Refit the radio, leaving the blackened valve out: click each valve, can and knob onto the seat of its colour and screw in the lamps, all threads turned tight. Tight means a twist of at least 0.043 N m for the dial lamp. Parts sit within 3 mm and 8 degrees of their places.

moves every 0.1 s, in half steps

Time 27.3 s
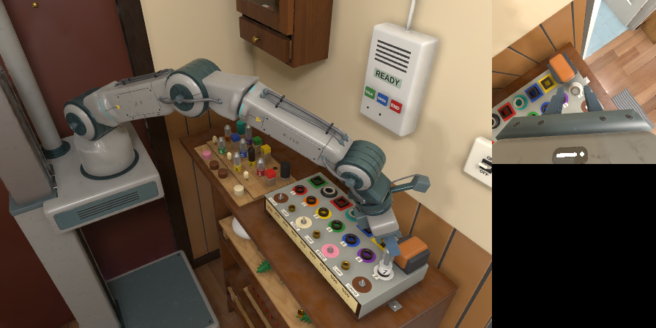C537 R567654378540592500497501400038e470582421

R480464543e486436535
R465492578499496501500
R451504604499494501500
R447510614500490503500
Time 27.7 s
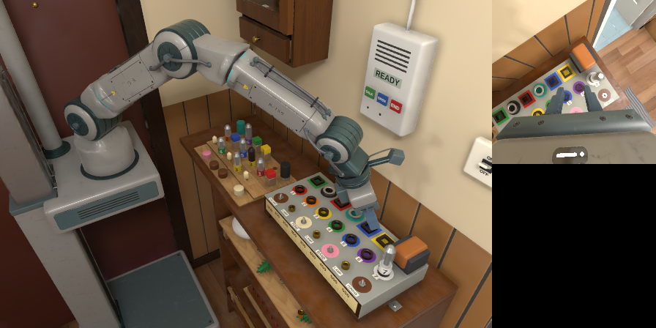C537 R559652396540592500500500400038e465565431

R445512615501488504500
R444514616501488504500
R444512616500488503500
R444512616498488504500
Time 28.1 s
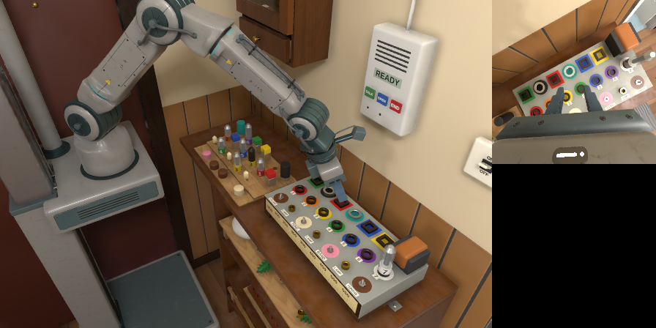C537 R549655418538592503508500400038e457551441

R444512613500488506500
R445512615501488504500
R445512615500488503500
R445512615498488504500
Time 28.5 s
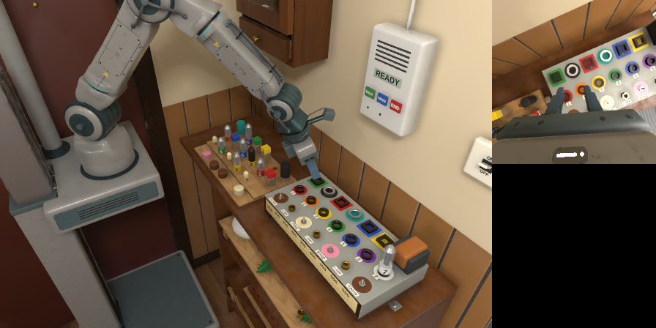C537 R535657446535593506518500402038e451543452

R445512615500488506500
R445512615501488504500
R445512615500488503500
R445512615500488503500
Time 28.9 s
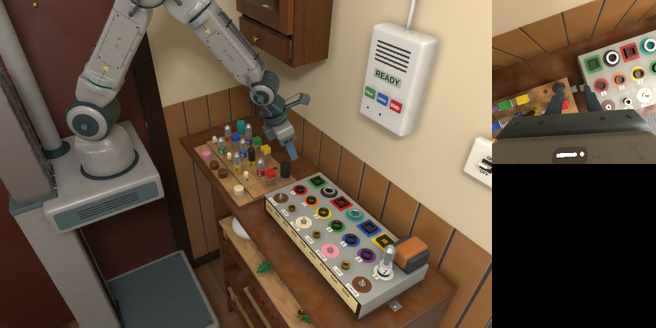C537 R523660471532594509527500404038e446538463

R445510615500488503500
R445510615498488504500
R445512615498488504500
R446512616500490503500
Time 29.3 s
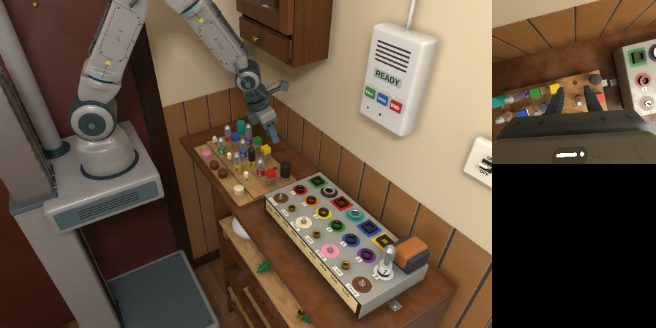C537 R511663496529595510535499406038e442536477

R447512614500490503500
R444514613500488503500
R444516613498488504500
R447518611498488504500
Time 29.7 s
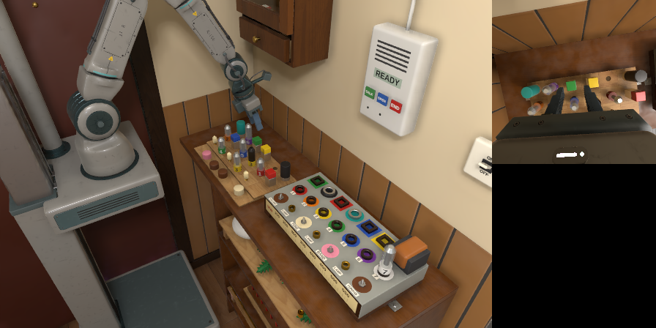C537 R501665517526596511542499409038e437537491

R456520594500488503500
R469524567500492503500
R483518535501496501500
R494508514
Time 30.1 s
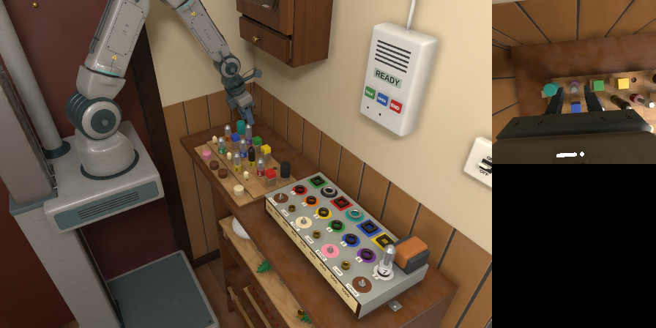C537 R493670532524596513548500412038e435540501

R499500501500498500500
hold
R501500499
R501512499
